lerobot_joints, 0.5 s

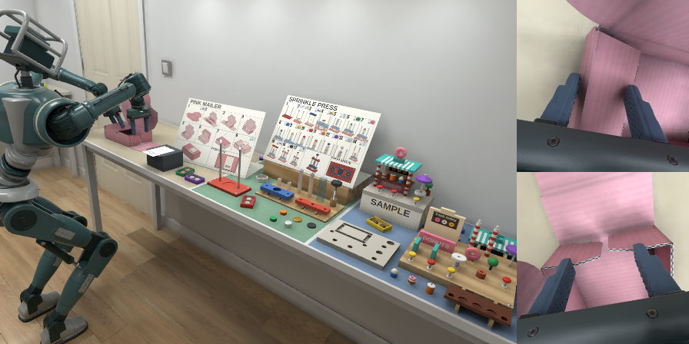R joints 114 9 -116 80 -63 74 -31, 493 -12 73, 2 0 -100, -100 -5 -2, 65. L joints 121 46 -124 112 -90 55 -111, 492 178 61, 35 -15 -92, 4 -98 18, 49. Torso joints 257. Base. Camera -488 -1514 600, 74 55 -39, 62 -78 7
{"right_j1.pos": 114.2, "right_j2.pos": 9.2, "right_j3.pos": -116.0, "right_j4.pos": 80.0, "right_j5.pos": -62.6, "right_j6.pos": 73.8, "right_j7.pos": -31.1, "right_grip.pos": 59, "left_j1.pos": 120.5, "left_j2.pos": 46.3, "left_j3.pos": -124.1, "left_j4.pos": 112.5, "left_j5.pos": -89.5, "left_j6.pos": 54.8, "left_j7.pos": -111.4, "left_grip.pos": 45, "t1.pos": 256.6, "forward.pos": 0.0, "left.pos": 0.0, "turn_left.pos": 0.0}

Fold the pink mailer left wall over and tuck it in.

{"right_j1.pos": 112.7, "right_j2.pos": 8.7, "right_j3.pos": -116.7, "right_j4.pos": 79.3, "right_j5.pos": -62.8, "right_j6.pos": 73.4, "right_j7.pos": -31.6, "right_grip.pos": 60, "left_j1.pos": 115.4, "left_j2.pos": 42.9, "left_j3.pos": -125.9, "left_j4.pos": 120.1, "left_j5.pos": -123.3, "left_j6.pos": 60.5, "left_j7.pos": -88.2, "left_grip.pos": 29, "t1.pos": 256.3, "forward.pos": -0.1, "left.pos": 0.0, "turn_left.pos": 0.0}
